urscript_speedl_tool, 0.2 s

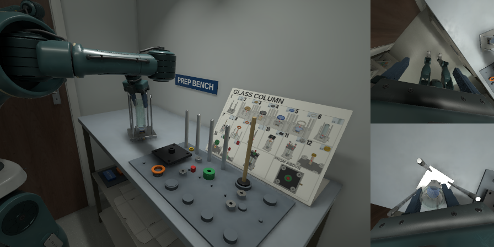R -210 249 899, 11 96 26, 92 0 -39, 48. L -614 73 873, 0 100 0, 97 0 -25, 110. Base. Camera 412, 1 36 93, 100 -3 0

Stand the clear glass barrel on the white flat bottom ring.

speedl(in_tool([0.000, 0.000, 0.005, 0.00, 0.00, 0.00]), a=5) # right
rq_move(110) # right
speedl(in_tool([0.000, 0.000, 0.000, 0.00, 0.00, 0.00]), a=5) # left
rq_move(0) # left
set_base([0.000, 0.000, 0.00])
